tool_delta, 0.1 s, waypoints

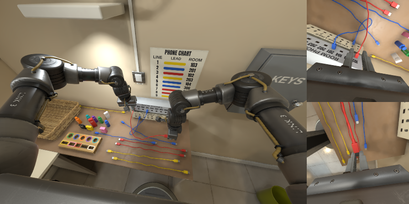R 104 585 282, 0 100 0, 17 0 99, 10. L -154 549 464, 9 99 12, -100 9 1, 25. Base. Camera 1571, 0 71 70, 100 0 0

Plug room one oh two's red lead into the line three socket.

R500501500500500500490 L527474497508514475500 B500500500
